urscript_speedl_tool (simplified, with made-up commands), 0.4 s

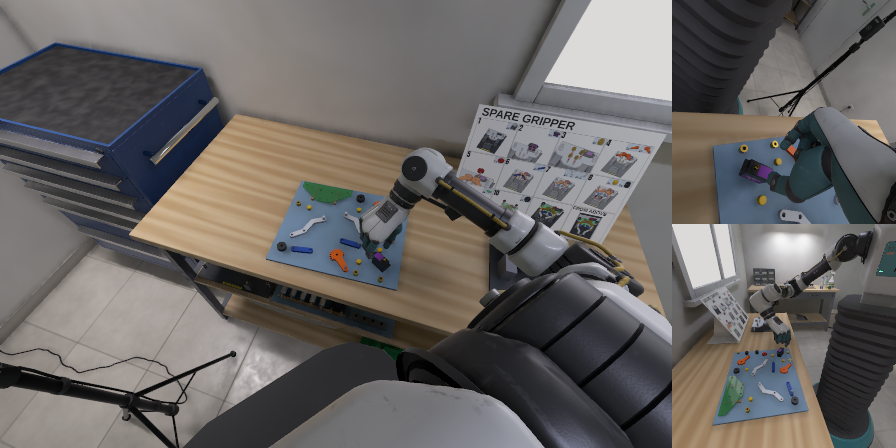R 104 603 370, 0 100 0, -81 0 -58, 20, tips 15 23 124, 15 71 126, 6 44 75, -10 40 66, -21 39 60. Base. Head -31 53. Camera 1494, 0 80 59, 100 0 0

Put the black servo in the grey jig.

speedl(in_tool([0.013, -0.017, 0.029, -0.01, -0.01, -0.19]), a=5)
rq_move(201)
set_thumb([0.000, 0.000, 0.000])
set_index([0.000, 0.000, 0.000])
set_middle([0.000, 0.000, 0.000])
set_ring([0.000, 0.000, 0.000])
set_little([0.000, 0.000, 0.000])
set_base([0.000, 0.000, 0.000])
set_head([0.00, 0.00])
